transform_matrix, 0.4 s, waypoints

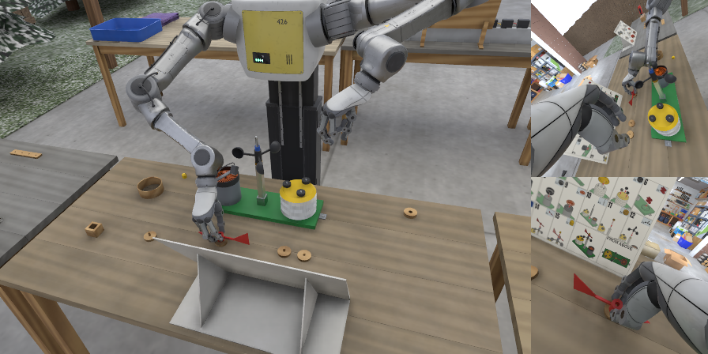R 685 -12 35, 1 24 -97, 100 -1 0, 14, tips 16 34 134, 26 64 136, 7 65 136, -11 44 63. L 525 303 322, 0 0 -100, -56 83 0, 24, tips 15 -31 134, 25 -70 136, 7 -71 135, -11 -44 71. Base. Camera 1404 446 847, -75 -30 -59, -33 94 -7
right matrix: 0.009 1.000 0.006 0.685 0.970 -0.010 0.242 -0.012 0.242 0.004 -0.970 0.035; gripper: 0.014; thumb: 0.016 0.034 0.134; index: 0.026 0.064 0.136; middle: 0.007 0.065 0.136; ring: -0.011 0.044 0.063
left matrix: -0.827 -0.562 -0.004 0.525 -0.562 0.827 -0.002 0.303 0.004 0.001 -1.000 0.322; gripper: 0.024; thumb: 0.015 -0.031 0.134; index: 0.025 -0.070 0.136; middle: 0.007 -0.071 0.135; ring: -0.011 -0.044 0.071
base: 0.000 0.000 0.000

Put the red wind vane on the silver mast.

right matrix: 0.008 1.000 0.006 0.685 0.970 -0.010 0.242 -0.012 0.242 0.004 -0.970 0.061; gripper: 0.000; thumb: 0.017 0.042 0.132; index: 0.025 0.059 0.134; middle: 0.007 0.061 0.134; ring: -0.011 0.045 0.061
left matrix: -0.829 -0.559 -0.003 0.525 -0.559 0.829 0.002 0.304 0.002 0.003 -1.000 0.322; gripper: 0.023; thumb: 0.015 -0.030 0.134; index: 0.026 -0.070 0.136; ring: -0.011 -0.044 0.070
base: 0.000 0.000 0.001
